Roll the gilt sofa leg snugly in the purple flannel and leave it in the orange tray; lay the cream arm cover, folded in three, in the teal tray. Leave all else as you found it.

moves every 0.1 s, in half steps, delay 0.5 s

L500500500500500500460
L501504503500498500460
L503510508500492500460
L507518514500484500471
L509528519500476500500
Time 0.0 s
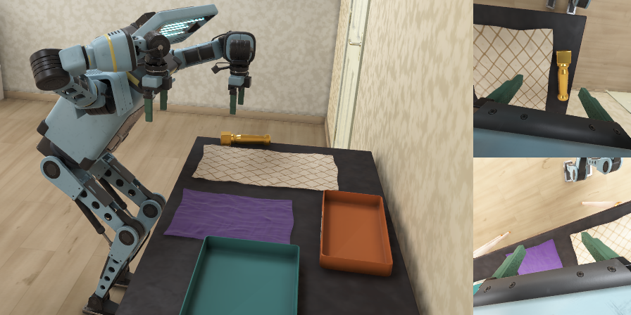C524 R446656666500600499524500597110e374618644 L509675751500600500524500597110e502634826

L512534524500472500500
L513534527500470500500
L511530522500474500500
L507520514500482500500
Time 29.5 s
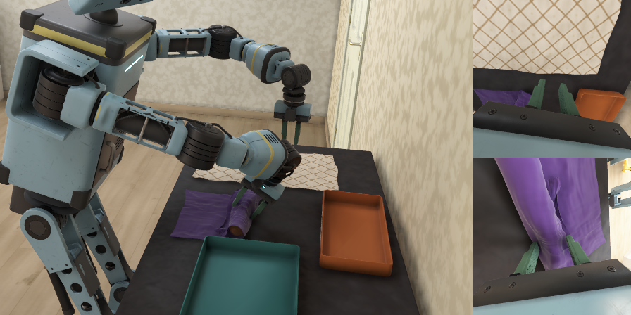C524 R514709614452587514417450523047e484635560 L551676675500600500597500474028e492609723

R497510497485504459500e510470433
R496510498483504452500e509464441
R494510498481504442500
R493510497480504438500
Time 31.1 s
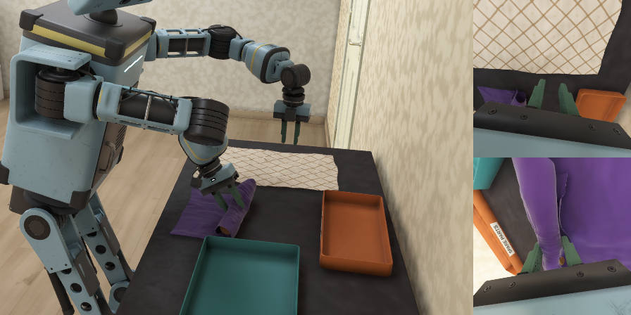C524 R509708616564575483428566520038e487625563 L550676675500600500597500474028e492609723

R481486503512500544500
R481484503518500557500
R490482502519500560500
R498482504519500560500e504472439
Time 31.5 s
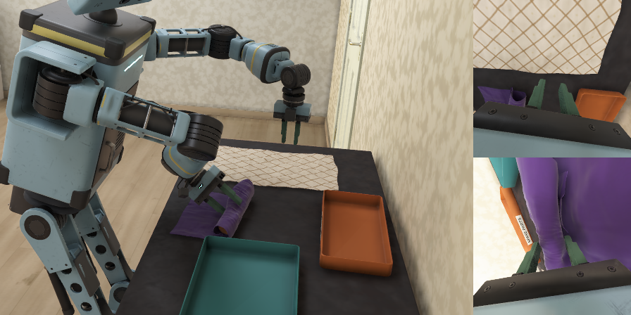C524 R508707616580556478446583515049e484634565 L550676675500600500597500474028e492609723

R501486503519500558500e500480448
R501486503518500551500e497488460
R500490500513500538500
R499494502507498525500
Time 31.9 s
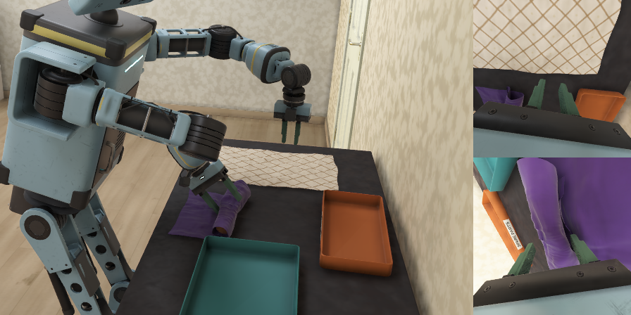C524 R504704616557581484422559522070e486628553 L551676675500600500597500474028e492609724

hold
hold
hold
hold
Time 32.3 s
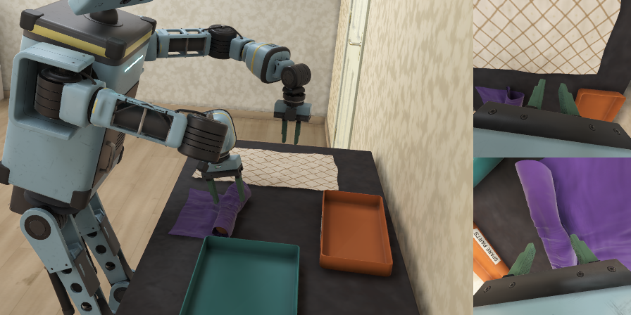C524 R505701617521598495406521527070e486625545 L551676675500600500597500474028e492609723

R501504498503500508500
R503508499505500519500
R507512499510500534500
R509514499513500547500
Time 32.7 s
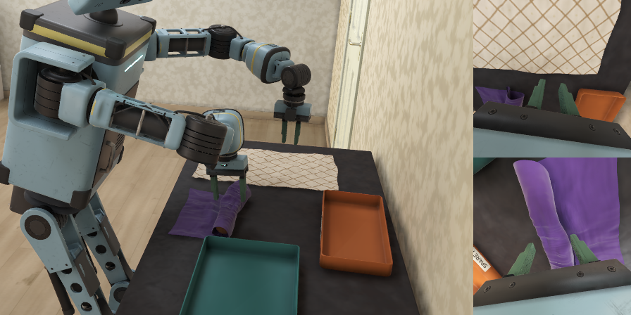C524 R505700617514599497404514526070e486625544 L551676675500600500597500474028e492609723

R510516498515500554500
R504520502515500554500
R496524505515500547500
R490528504513500538460
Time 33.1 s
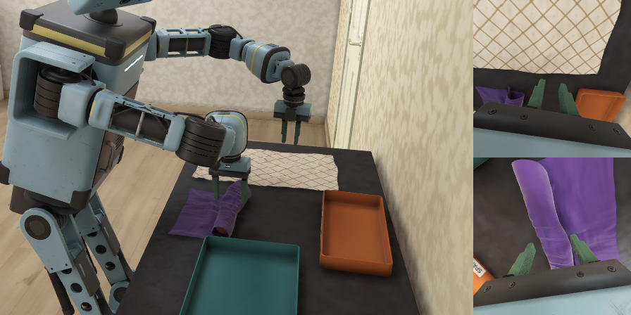C524 R505701616504600499404504526070e485626544 L551676675500600500597500474028e492609723

R490526502508500527460
R492522503505500519460
R497514501502500510470
R500512500
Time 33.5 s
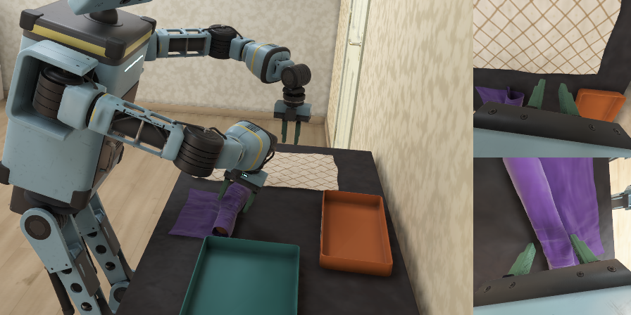C524 R506705616466593509410464525070e484634547 L551676675500600500597500474028e492609723

R498512499498500490500
R496512498493502480500e504490469
R494510500489502465500
R490508498484500450500
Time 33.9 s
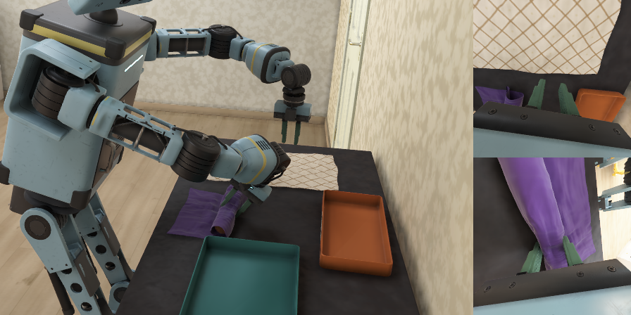C524 R504710617448584515419446522038e482640555 L551676675500600500597500474028e492609723

R487508499482502439500
R487508499481504436500
R490510498479502435500
R490512498478502437500
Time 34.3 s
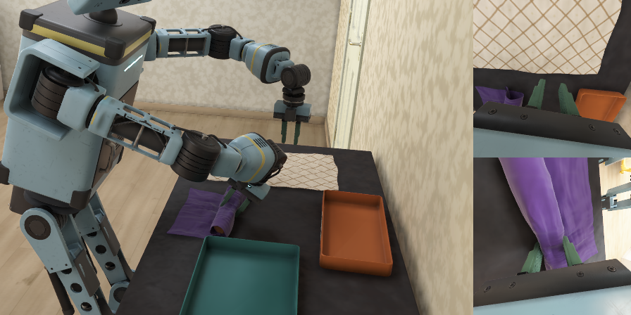C524 R504710617459590512413457523038e483638550 L551676675500600500597500474028e492609723

R490514498478502437500
R493516497481502436500
R493516497481502436500e500512563
R493516495480502438500e496520572
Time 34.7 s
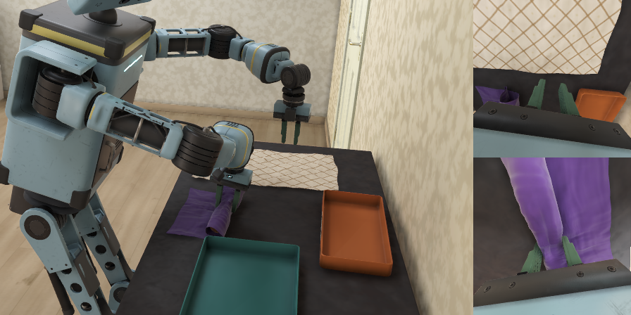C524 R501708618502600500403502526038e484631545 L550676675500600500597500474028e492609723

R495516496481500440500e488530575
R493514497484500446512e484536571
R494510498487500458500
R492508499494500474500
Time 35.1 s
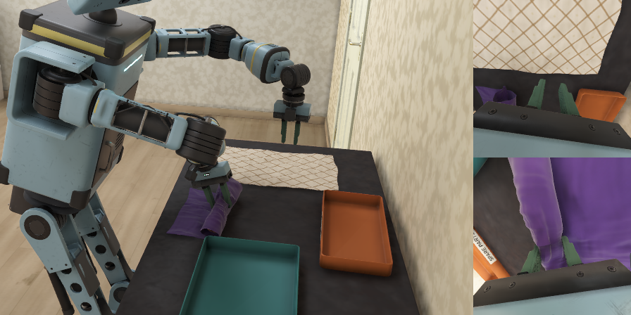C524 R499708618542590489413543524038e485630551 L550676675500600500597500474028e492609723

R489502500499498497500
R484496502505498519522
R481486503510500539500
R479486504515500554500
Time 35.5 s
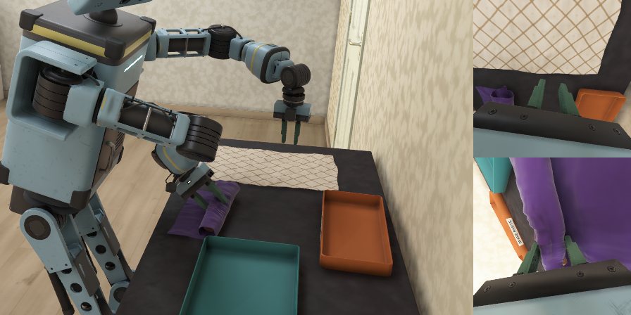C524 R497707619577560479442580517048e483635569 L550676675500600500597500474028e492609723

R490484502519500560500e515466426
R497484501520500562500
R501484503519500560500
R501484503517500553500
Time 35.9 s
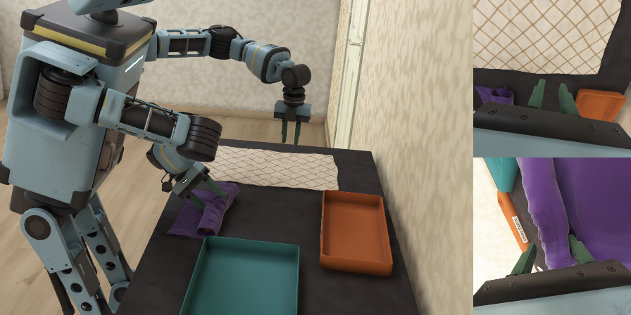C524 R495705619575563479439577517069e483635569 L551676675500600500597500474028e492609724

R499488502514500540500
R500494500508500527500
R500498500505500513500
R500500500
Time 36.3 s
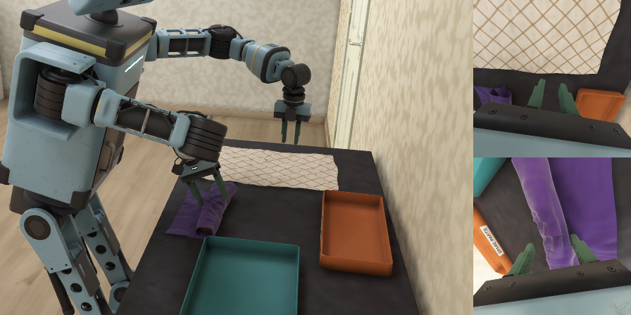C524 R493702619535593490410536525070e486629551 L551676675500600500597500474028e492609724

R500500500500500500500
hold
R500502500499500502500
R500504500502500510500
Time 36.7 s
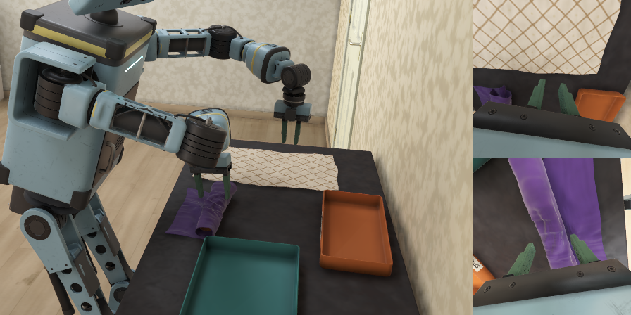C524 R494700619514599497405514527070e485629545 L551676675500600500597500474028e492609724

R502506501505500519500
R505512498510500534500
R506514500513500547500
R506518500515500552500e490526498
R502520501515500552500
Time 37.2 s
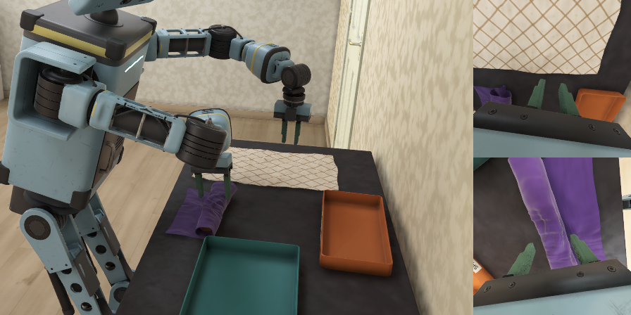C524 R493700620512599497404513527070e485629545 L551676675500600500597500474028e492609724

R495524502515500547500
R488528504512500540460
R490524504510500528460
R494520504505500519460
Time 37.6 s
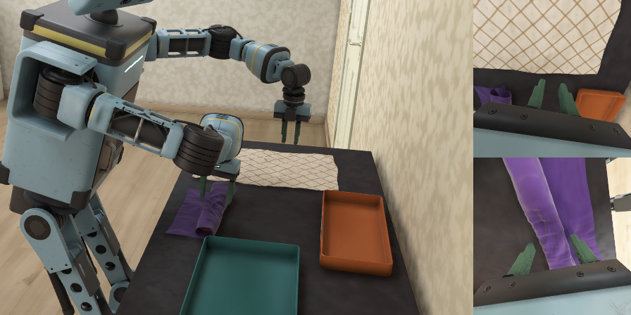C524 R495703619485599504405484527070e484634544 L551676675500600500597500474028e492609724

R497516501502500510467
R502510501
R501512498498500490500
R498512499494500478500
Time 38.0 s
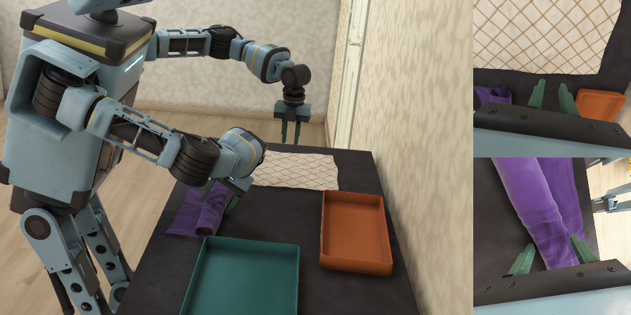C524 R493708620453588513416452524060e481641547 L551676675500600500597500474028e492609723

R496510498487500462500
R494508500485500448500e512468477
R492510499482502439500
R492510499479504435500
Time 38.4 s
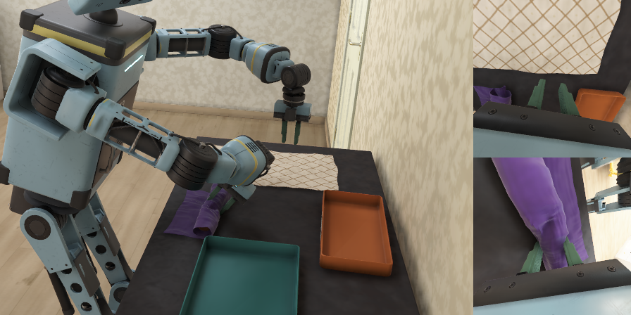C524 R493710620448584515419446522039e480642549 L550676675500600500597500474028e492609723

R494512498479504435500
R494514498479502435500
R495514496479502435500
R495516496480502433500
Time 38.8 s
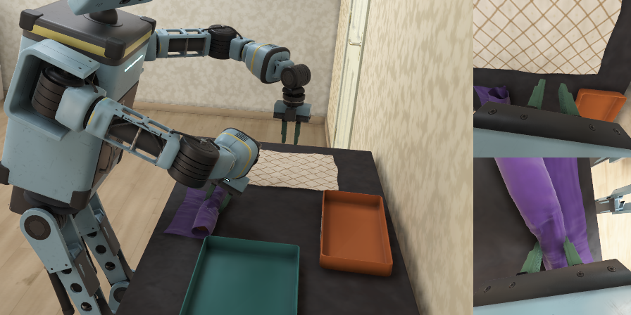C524 R491709620473596508407472524039e483636544 L550676675500600500597500474028e492609723

R495516496481500436500
R495516496483500437500
R495514496482500439500
R494512498484500444511e477530581
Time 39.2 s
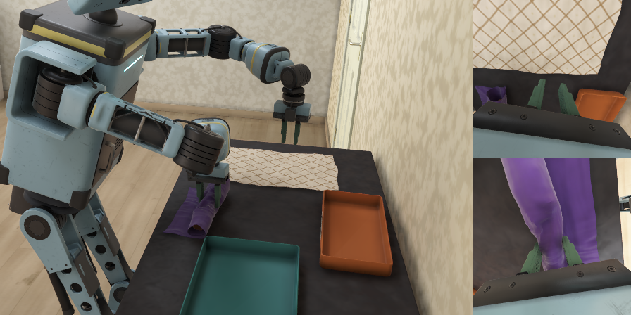C524 R489708621519598495405519526039e485632551 L550676675500600500597500474028e492609723

R496508498490500457500e479524561
R494506500494500474500e480528528
R488504502499500497500e490528492
R486496503507498520522e504508469
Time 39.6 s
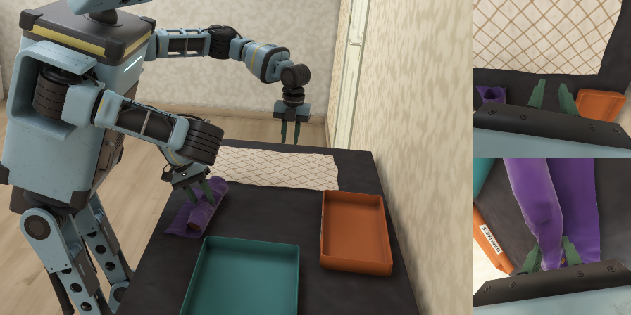C524 R487708622561577483425563521039e483636568 L550676675500600500597500474028e492609723

R481486503512498540500
R479486504515500554500
R490484502519500560500
R499484502520500560500
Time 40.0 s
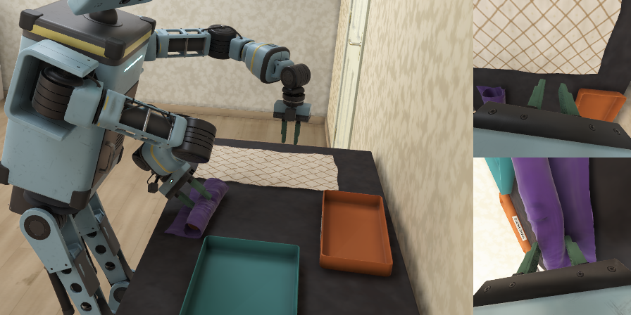C524 R486707622580556478446583515048e480640576 L550676675500600500597500474028e492609723

R502486501519500560500
R501486503516500554500e503486441
R499488502512500540500
R500492500509500525500
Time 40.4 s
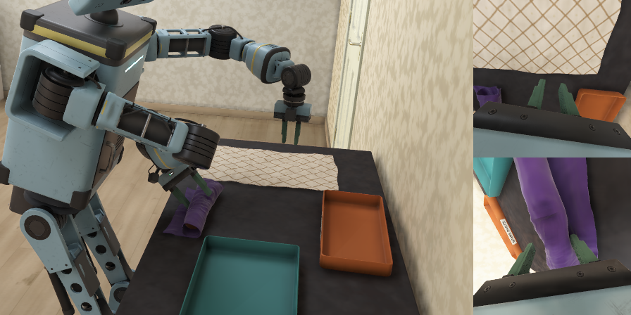C524 R482704623559579483424561521070e483638562 L551676675500600500597500474028e492609724

R500498500505500513500
hold
hold
hold
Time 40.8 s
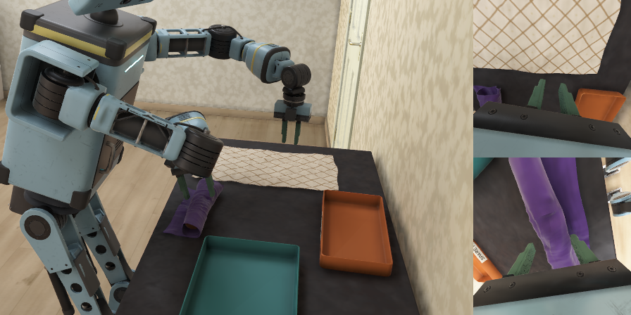C524 R483701622525596493407526526070e484636551 L551676675500600500597500474028e492609724

hold
hold
R497502501
hold
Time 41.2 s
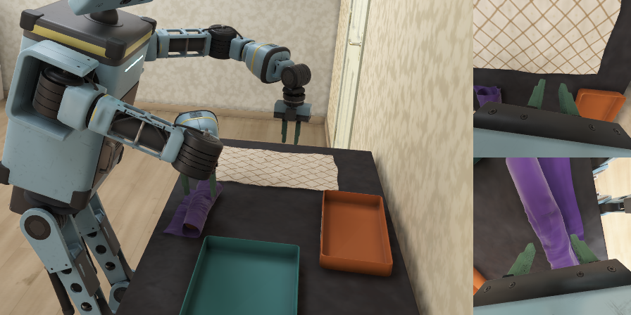C524 R483700622514599497405514527070e483636547 L551676675500600500597500474028e492609723

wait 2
R503502499502500510500
R505506498504500521500
R510512498510500534500
R512514498513500547500
R509516499515500552500
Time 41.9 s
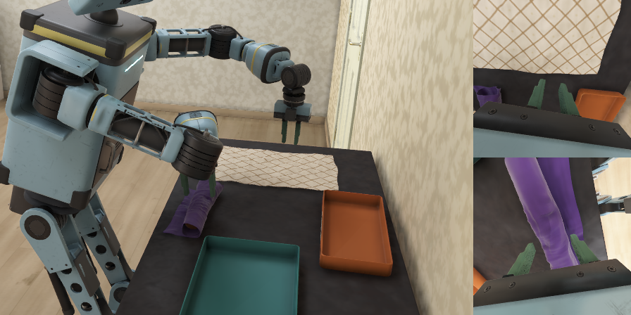C524 R483700623514599497405514527070e483636548 L551676675500600500597500474028e492609723

R504520502517500553500
R497524503515500547500
R492526503512500540460
R490524504507500529460
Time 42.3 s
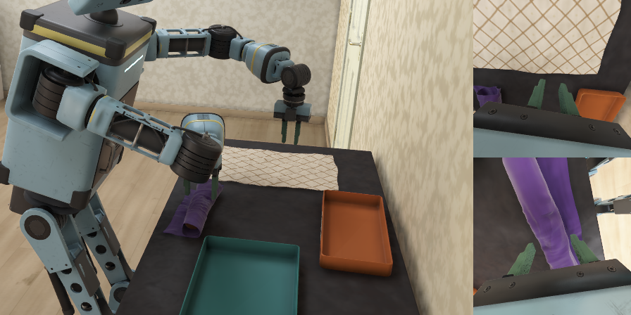C524 R484702622495600502404495527070e482639544 L551676675500600500597500474028e492609723

R490522504505500519460
R495516502502500510490
R498514499499500502490
R496514498498500490490
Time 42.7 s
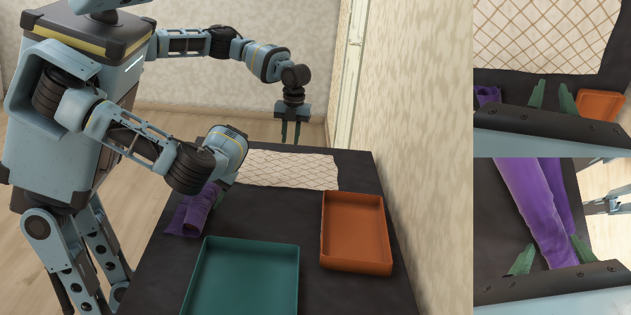C524 R484707622459590512413457524069e478646545 L551676675500600500597500474028e492609723

R499512497494502478490
R497510497487502462500e509480484
R497510497483502447500e514470488
R499510497480502438500
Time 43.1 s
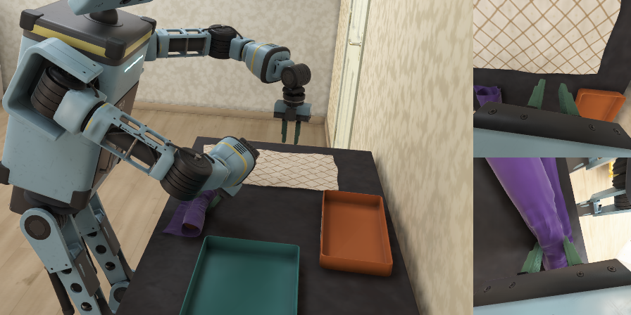C524 R483710623448584515419446522040e477648547 L551676675500600500597500474028e492609723

R500510496479504435500
R500512496478504433500
R502512494478502433500
R505514493480502433500
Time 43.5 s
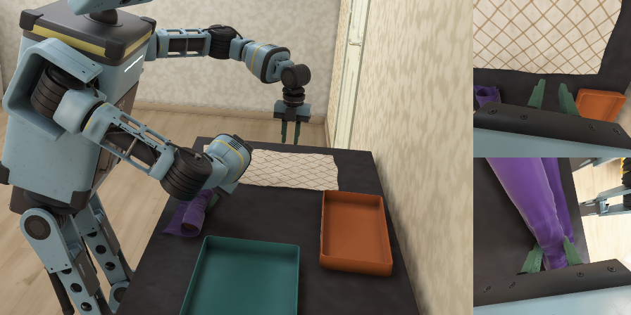C524 R482709623463592511411461523039e479644544 L550676675500600500597500474028e492609723

R505516493480502433500
R504516495481500436500
R502516494480500438500
R504514495482500439500
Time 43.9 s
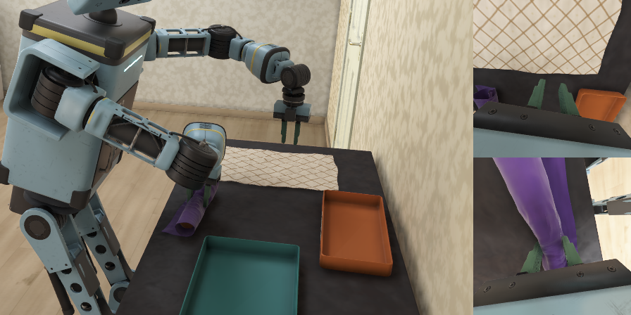C524 R481708623507600499404507526038e482640549 L550676675500600500597500474028e492609723

R502512496484500444512e478522575
R501508498490500457500e481514561
R498510499494500474500e487502547
R494506500499500497500e499492517
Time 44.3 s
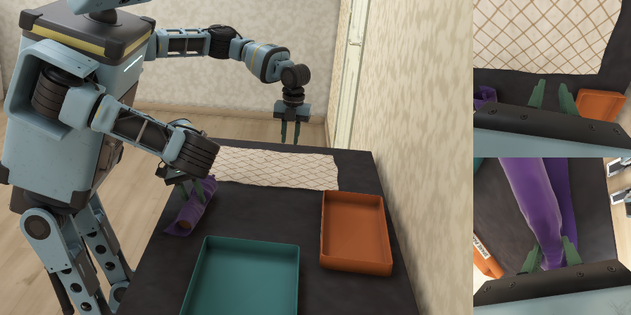C524 R480708624551585486418553522039e481642564 L550676675500600500597500474028e492609723

R489498500505500519522e512486486
R484488502512500540500e520480456
R479488504515498554500
R490484502517500559500
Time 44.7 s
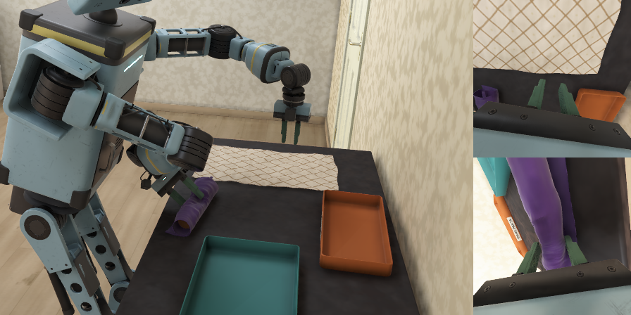C524 R480707624577560479442580517048e478644576 L550676675500600500597500474028e492609723

R497486501518500561500
R502486501519500560500
R502484501517500553500
R499488502514500540500
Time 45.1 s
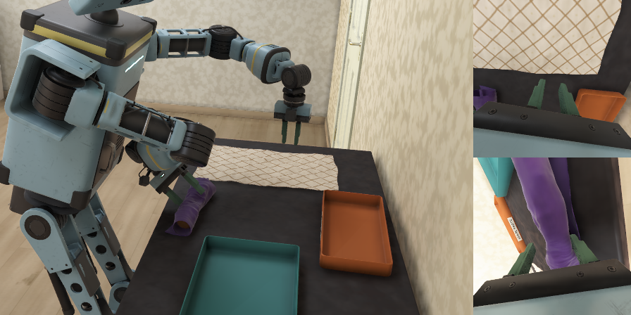C524 R477705624567572481431570519070e481640571 L551676675500600500597500474028e492609723

R499494502508500527500e501494472
R500498500504500512500
R502498501501500503500
hold
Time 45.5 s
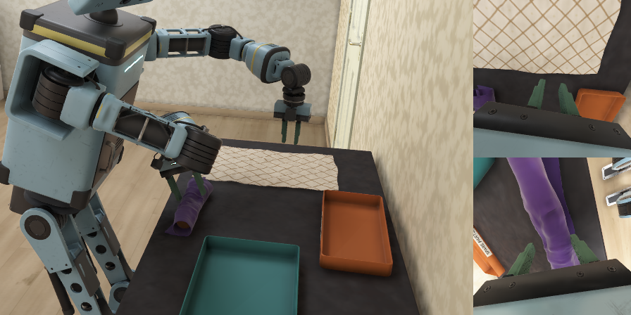C524 R477702624530595491408531525070e483638554 L551676675500600500597500474028e492609723

hold
R503508499501500507506
R508516497505500513500
R512526496506500518500
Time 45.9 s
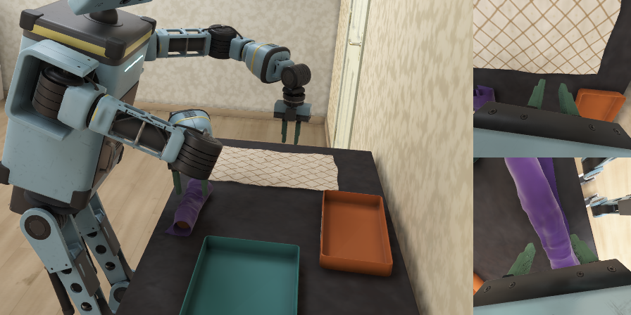C524 R477700624514599496405514526070e483637550 L551676675500600500597500474028e492609723

R510536496504500517500
R507542499502500512500
R503544499502500505500
R500536500
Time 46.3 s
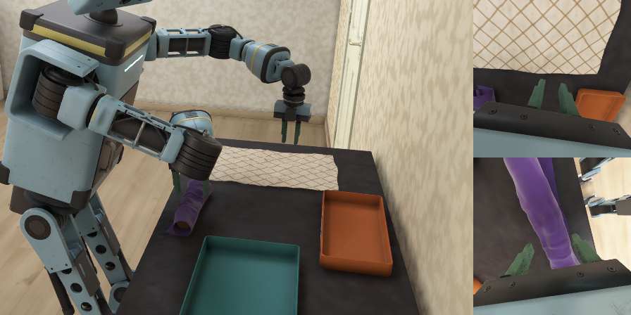C524 R478702624509600498404509526076e482638548 L551676675500600500597500474028e492609723

R500526500
R502514501
hold
hold
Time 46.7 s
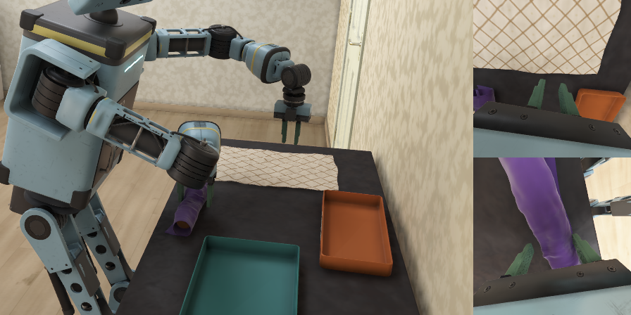C524 R479710624500600500404500526076e480642547 L551676675500600500597500474028e492609723

R498500499500500500460
R498500499500500500460
R500500500500500500460
R500500500500502500460
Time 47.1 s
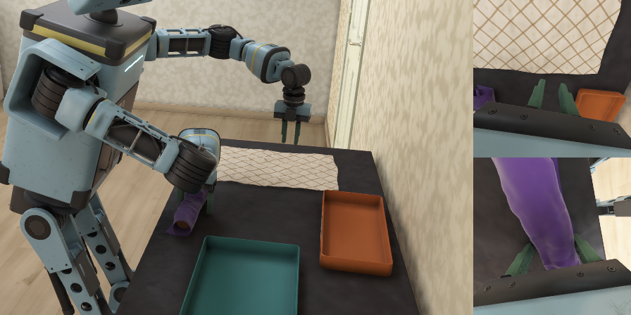C524 R479714623500600500404500526076e479644547 L551676675500600500597500474028e492609723

R502500501500502500490
R500500500500500500490
R500500500500500500490
R500500500500500500490
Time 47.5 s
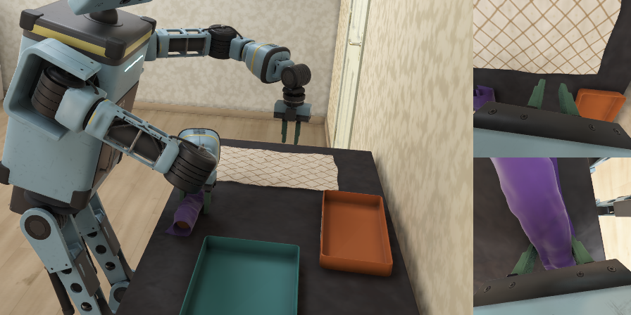C524 R479714623500600500404500526046e479644547 L551676675500600500597500474028e492609723

hold
hold
hold
hold
R500490500
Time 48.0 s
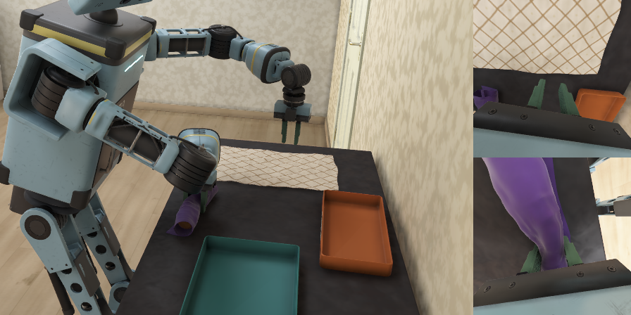C524 R479714623500600500404500527039e479644547 L551676675500600500597500474028e492609723

R500474500
R504452495
R507434488
R518424473e516452472
R529426456
R544438436500498500500
R553454418
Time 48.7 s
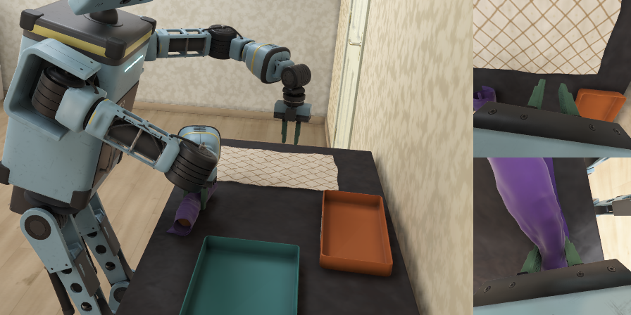C524 R480708623500600501404500527038e480642546 L551676675500600500597500474028e492609723

R564472403
R569484396500498500500
R570490399
R565492406500498500500
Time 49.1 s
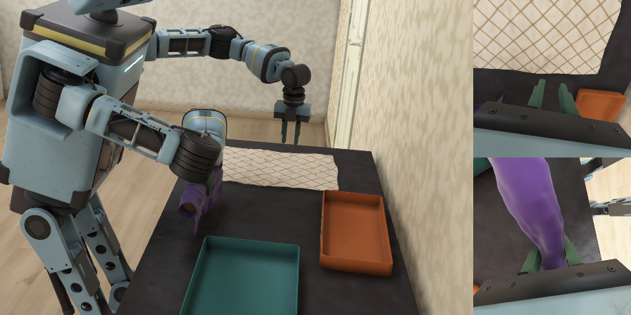C524 R486693614500600501404500527038e482632536 L551676675500600500597500474028e492609723

R550494427e479480457
R532496453e487484473
R515498478
R503500493
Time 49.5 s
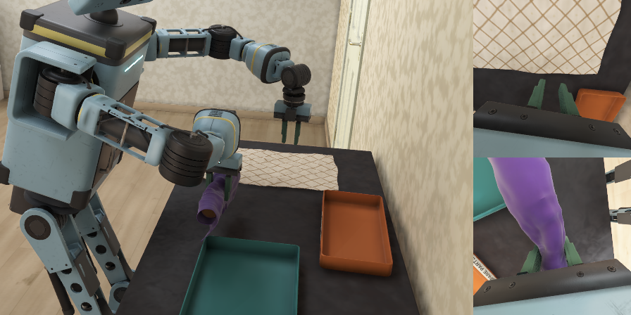C524 R500689592500600501403500525038e477626518 L551676675500600500597500474028e492609723

hold
hold
R499500502500498500500
hold
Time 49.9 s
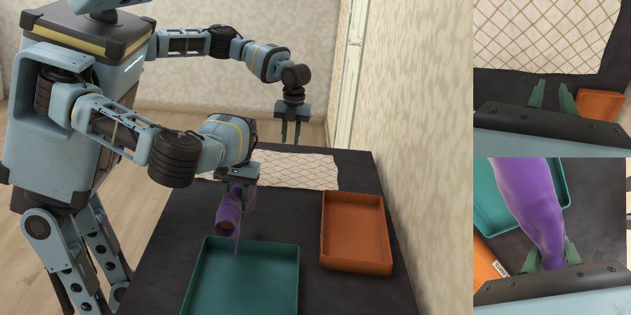C524 R508689581500600501403500525038e474624512 L551676675500600500597500474028e492609723

R500500500
B501501501
B503502502
B504503504
